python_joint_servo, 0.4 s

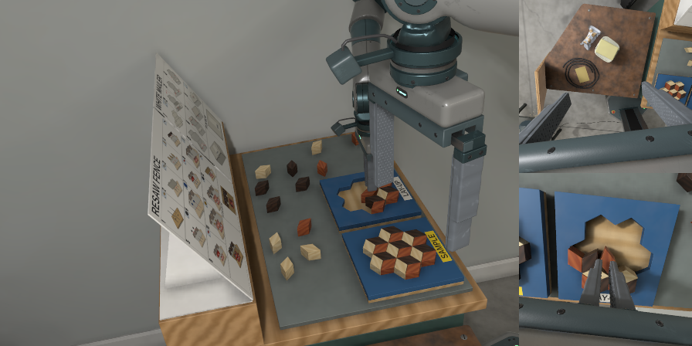R joints 57 81 -99 132 -124 64 -103, 326 -417 78, -1 0 -100, -30 -95 0, 13. L joints 121 31 -102 82 -65 98 -130, 646 197 550, 0 0 -100, 0 -100 0, 128. Torso joints 925. Base. Camera 965 610 955, -26 -79 -56, -91 39 -13
right.servo_j([0.991, 1.411, -1.725, 2.302, -2.168, 1.122, -1.794])
right.gripper.move(0.013)
left.servo_j([2.105, 0.540, -1.783, 1.424, -1.133, 1.708, -2.275])
left.gripper.move(0.128)
torso.move(0.925)
base.move(0.000, 0.000, 0.000)

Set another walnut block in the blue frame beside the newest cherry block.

right.servo_j([0.967, 1.427, -1.695, 2.280, -2.152, 1.106, -1.520])
